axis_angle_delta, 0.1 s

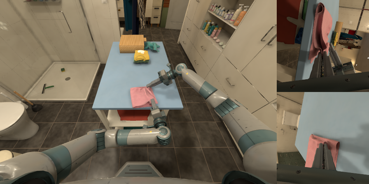R 689 -80 41, 2 79 -61, 12 -61 -78, 3. L 549 -101 40, 96 9 -25, 20 35 91, 4. Base. Head 0 50. Camera 133 -2 638, 64 0 -77, 0 -100 0

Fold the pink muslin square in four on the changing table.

right position: 0.3 -0.8 -0.9; rotation: 0.98 0.15 -0.15 2.8; gripper: 0.4
left position: -0.1 -1.0 -0.9; rotation: 0.93 0.19 -0.32 4.8; gripper: 0.0
base: 0.0 0.0 0.0
head: -0.1 0.0
